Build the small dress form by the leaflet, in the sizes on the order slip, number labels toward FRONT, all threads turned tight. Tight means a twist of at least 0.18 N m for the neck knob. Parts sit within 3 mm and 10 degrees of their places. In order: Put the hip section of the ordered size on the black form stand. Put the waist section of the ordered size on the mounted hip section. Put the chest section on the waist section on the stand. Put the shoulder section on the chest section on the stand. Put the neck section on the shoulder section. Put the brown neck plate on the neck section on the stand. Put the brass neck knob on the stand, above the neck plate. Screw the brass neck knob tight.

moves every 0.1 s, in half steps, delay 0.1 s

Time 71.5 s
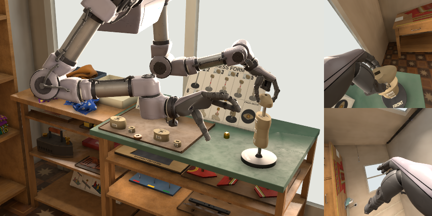C522 R541620527562532428569435531096t515488623i526605624m505606625r484606622l460602603e413606562 L604653656502597476401499490044t515484624i523425625m505425625r488457556l472460551e501624675

L500560500
L500552500
L500538500t502477495i499511498m500512496
L500518500t501492499i500504499m500504499
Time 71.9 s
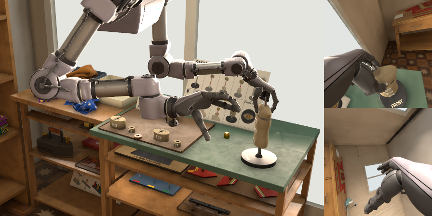C522 R541620527562532428569435531096t515488623i526605624m505606625r484606622l460602603e413606562 L604664656502597476401499490044t515484624i523425625m505425625r488457556l472460551e499624675

L500506500t500501500i500499500m500499500
hold
Li500499500m500499500
Lt500500499i500499500m500499500
Lt500502500i500497500m500497500
Lt500506500i501494500m500493500r500501503l500501502
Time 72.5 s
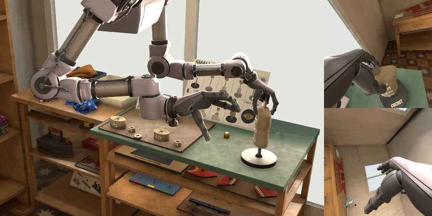C522 R541620527562532428569435531096t515488623i526605624m505606625r484606622l460602603e413606562 L604665656502597476401499490049t515486624i523423625m505422626r488457556l472460551e499624675

Lt500507500i501492500m500492500r500502506l501502505
Lt500505500r500502508l501502506
Lt500501500m500498500l500501505
Lr500501504l500500504
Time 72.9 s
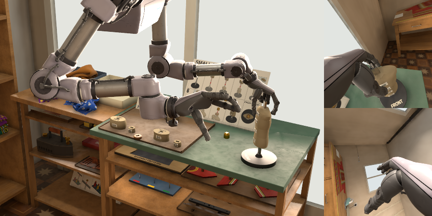C522 R541620527562532428569435531096t515488623i526605624m505606625r484606622l460602603e413606562 L604665656502597476401499490063t515493624i524415625m505414626r489460562l473462556e499624675

hold
Lr500500502
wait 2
L494464510502498499500
L485432523503494501500t500498500i500502500m500502500
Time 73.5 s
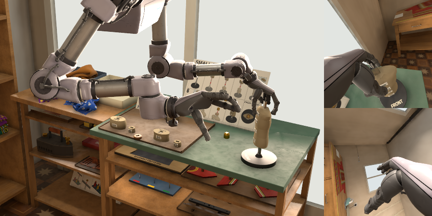C522 R541620527562532428569435531096t515488623i526605624m505606625r484606622l460602603e413606562 L604665656502597476401499489062t515492624i524415625m505415626r489460566l473462559e499624675

L466426552504486503500t500495500i500505500m500505500
L443446579505478506500t501492500i500504500m500504499r500500499
L425476597506472508500t500499500i500501500m500501500r500501500
L419502598505470506500t500503500i500497500m500497500r500501500
